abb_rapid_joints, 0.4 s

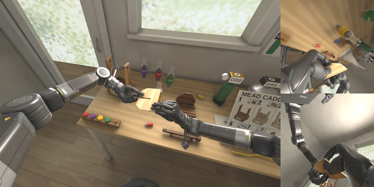R joints 40 54 -82 96 35 66 6, 387 -99 221, 46 89 -3, -18 12 98, 12, tips 15 33 124, 21 60 125, 6 60 125, -10 42 57, -22 41 52. L joints 73 20 -86 60 138 -71 87, 483 -54 214, -42 -90 12, 1 13 99, 0, tips 16 -39 124, 25 -52 125, 7 -54 125, -10 -42 56, -22 -42 51. Torso joints 381. Base. Head -5 46. Camera 73 -9 655, 69 -6 -72, -9 -100 0
T_ROB_R: MoveAbsJ [39.6,54.0,-81.9,96.2,34.7,66.4,6.4], vmax, fine, tool0;
T_ROB_R: g_MoveTo 11.6;
T_ROB_R: Set_thumb [14.7,33.2,123.7];
T_ROB_R: Set_index [21.0,59.8,125.0];
T_ROB_R: Set_middle [5.6,59.8,125.2];
T_ROB_R: Set_ring [-10.0,42.1,56.8];
T_ROB_R: Set_little [-21.9,41.2,51.8];
T_ROB_L: MoveAbsJ [72.8,20.2,-85.9,59.6,138.3,-70.7,86.7], vmax, fine, tool0;
T_ROB_L: g_MoveTo 0.0;
T_ROB_L: Set_thumb [15.6,-38.6,123.8];
T_ROB_L: Set_index [24.6,-51.8,125.1];
T_ROB_L: Set_middle [7.1,-53.8,125.1];
T_ROB_L: Set_ring [-10.1,-41.9,56.5];
T_ROB_L: Set_little [-21.8,-41.5,51.2];
Set_torso [381.4];
Set_base [0.0,0.0,0.0];
Set_head [-5.1,45.9];

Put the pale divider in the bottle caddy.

T_ROB_R: g_MoveTo 27.8;
T_ROB_R: Set_thumb [14.7,25.2,124.7];
T_ROB_R: Set_index [22.5,67.4,125.1];
T_ROB_R: Set_middle [6.1,68.0,125.3];
T_ROB_R: Set_ring [-9.9,40.5,64.7];
T_ROB_R: Set_little [-20.9,39.0,58.6];
T_ROB_L: Set_thumb [19.2,-64.6,111.8];
T_ROB_L: Set_index [20.4,-38.8,119.2];
T_ROB_L: Set_middle [5.2,-40.7,118.2];
T_ROB_L: Set_ring [-10.1,-42.4,56.0];
T_ROB_L: Set_little [-21.5,-41.5,51.1];
Set_base [0.1,0.0,0.0];
